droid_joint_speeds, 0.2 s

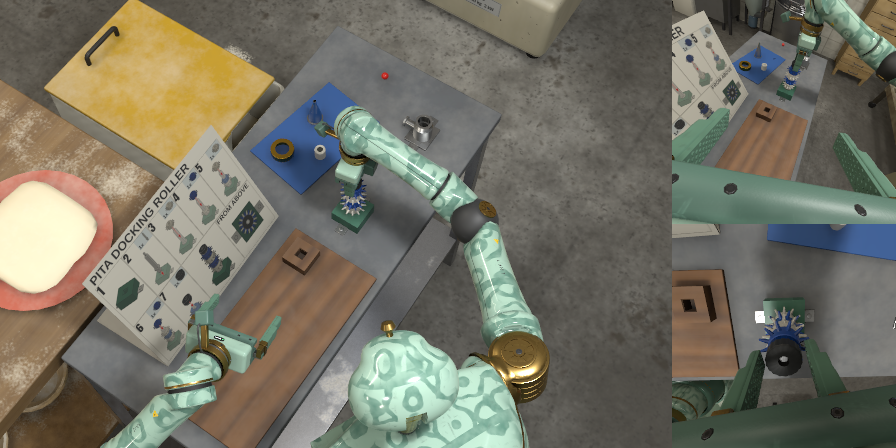R joints 84 27 -55 63 120 -140 -133, 606 -248 161, 1 1 -100, 58 -81 -1, 44. L joints 72 54 -27 140 112 -87 -125, 395 118 354, 50 -71 -50, -80 -60 5, 110. Torso joints 335. Base. Camera -189 287 1910, 37 -23 -90, -53 -85 0

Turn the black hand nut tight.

[0.00, 0.00, 0.00, 0.00, 0.00, 0.00, 0.00, 0.60, 0.00, 0.00, 0.00, 0.00, 0.00, 0.00, -0.01, 0.00, 0.000, 0.000, 0.000, 0.00]
